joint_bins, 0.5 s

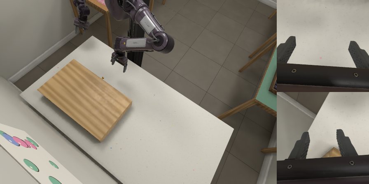R joints 6 55 -46 126 -47 -63 48, 356 -174 176, 41 0 -91, -80 48 -35, 50. L joints 46 95 -93 144 -49 -41 -30, 214 302 211, 14 6 -99, 44 -90 1, 99. Torso joints 903. Base. Camera 477 921 1208, -27 -33 -90, -88 48 9

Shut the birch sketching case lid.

128 128 128 128 128 128 128 116 128 131 128 130 127 129 127 230 128 128 128 128
